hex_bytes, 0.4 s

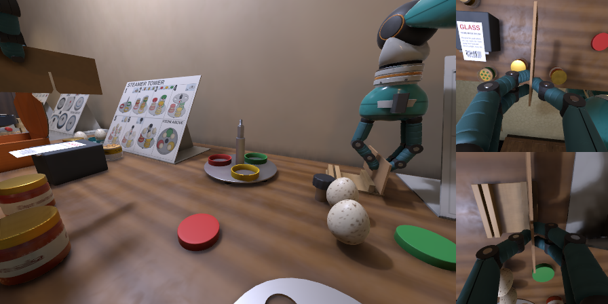R 306 120 307, 5 100 -3, 87 -6 -49, 0, tips 0 -8 144, 12 7 146, -12 7 146. L -274 -65 234, -2 99 12, 87 7 -49, 0, tips 0 6 145, 12 -8 146, -12 -8 146. Base. Head 29 17. Camera 182, 0 30 96, 100 0 0

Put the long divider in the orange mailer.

56975E5E582283938DFFF800800800800800800800800800800800800800800800FED800800800800800800800800800800800800800800
